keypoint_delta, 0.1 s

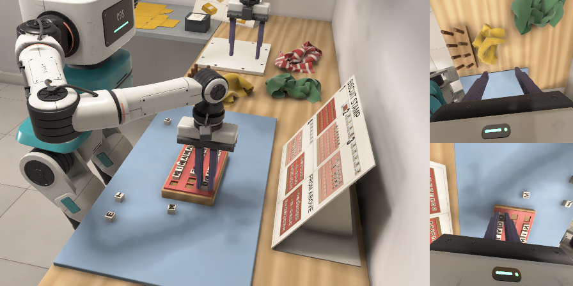R 9 602 739, 0 100 0, -98 0 21, 17. L 124 461 1261, 0 100 0, 98 0 -21, 77. Base. Camera 664, 3 55 84, 100 -5 0

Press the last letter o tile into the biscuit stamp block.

R500502500483501504517501497 L500500500500500500500500500 B500500500
